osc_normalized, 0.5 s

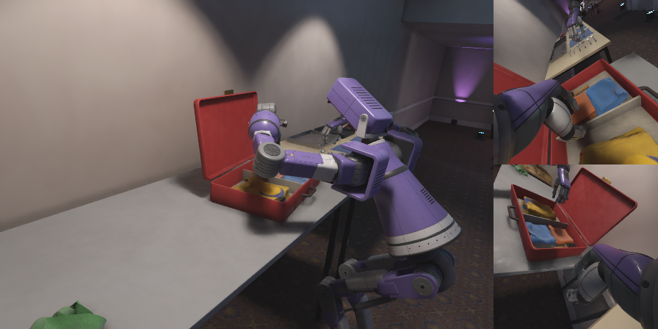R 469 -333 182, 5 7 -100, 57 81 9, 30, tips 15 25 124, 21 69 125, 4 69 125, -13 69 122. L 493 141 186, 1 -1 -100, -34 94 -1, 34, tips 15 -22 125, 20 -71 126, 4 -71 125, -13 -72 121. Base. Camera -376 1328 604, 62 -72 -31, -74 -67 9

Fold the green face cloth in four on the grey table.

[0.000, 0.000, 0.000, 0.000, 0.000, 0.000, 0.38, 0.000, 0.000, 0.000, 0.000, 0.000, 0.000, 0.000, 0.000, 0.000, 0.000, 0.000, 0.000, -0.032, 0.071, 0.033, 0.000, 0.000, 0.000, 0.29, 0.000, 0.000, 0.000, 0.000, 0.000, 0.000, 0.000, 0.000, 0.000, 0.000, 0.000, 0.000, 0.000, 0.000, 0.000]
